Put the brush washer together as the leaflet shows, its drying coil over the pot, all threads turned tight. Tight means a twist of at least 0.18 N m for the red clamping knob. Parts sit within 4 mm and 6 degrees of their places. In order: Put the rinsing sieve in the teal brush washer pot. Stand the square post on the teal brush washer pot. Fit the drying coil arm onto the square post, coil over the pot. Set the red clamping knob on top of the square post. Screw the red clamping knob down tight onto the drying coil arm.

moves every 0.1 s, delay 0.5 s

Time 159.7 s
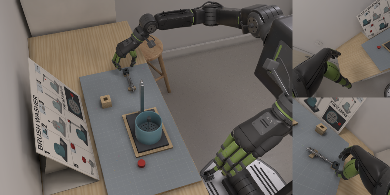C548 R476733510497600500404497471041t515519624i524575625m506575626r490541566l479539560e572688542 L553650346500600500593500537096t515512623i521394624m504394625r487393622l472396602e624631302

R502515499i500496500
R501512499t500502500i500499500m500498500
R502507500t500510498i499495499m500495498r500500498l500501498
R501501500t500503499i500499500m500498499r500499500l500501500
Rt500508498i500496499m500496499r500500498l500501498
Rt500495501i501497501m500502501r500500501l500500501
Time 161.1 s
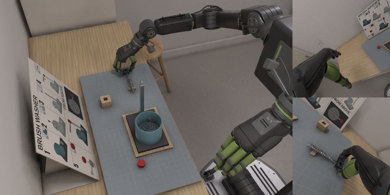C548 R476740510497600499404497471027t515526624i524567625m506568625r490540566l478539559e573692541 L553650346500600500593500537096t515512623i521394624m504394625r487393622l472396602e624631302

Rr500500497l501500497
Ri499492498r500500497
Ri499491498m499491497r500500497l501501498
Rr500500497l500501498
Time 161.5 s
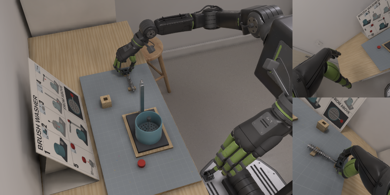C548 R476740510497600499404497471023t515528624i524566625m506566625r490540565l479539559e573692541 L553650346500600500593500537096t515512623i521394624m504394625r487393622l472396602e624631302

R502496499l500500498
R505484497r500501497l500500498
R509472493
R520467485499501500500
